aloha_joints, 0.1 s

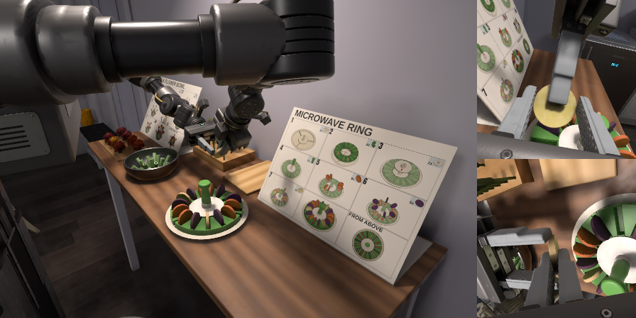R joints 91 21 -106 104 -41 8 -16, 471 11 173, -10 57 -82, 14 -80 -58, 7. L joints 67 43 -108 111 8 7 -121, 469 29 170, 17 -96 -23, -98 -18 0, 46. Torso joints 807. Base. Camera 206 -695 497, 37 83 -43, 91 -42 -4
[1.166, 0.746, -1.883, 1.937, 0.136, 0.126, -2.104, 0.42, 1.592, 0.367, -1.853, 1.822, -0.711, 0.132, -0.275, 0.06, 0.807, 0.000, 0.000, 0.000]

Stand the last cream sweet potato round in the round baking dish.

[1.166, 0.746, -1.883, 1.937, 0.136, 0.126, -2.104, 0.53, 1.593, 0.368, -1.852, 1.822, -0.712, 0.133, -0.274, 0.03, 0.807, 0.000, 0.000, 0.000]
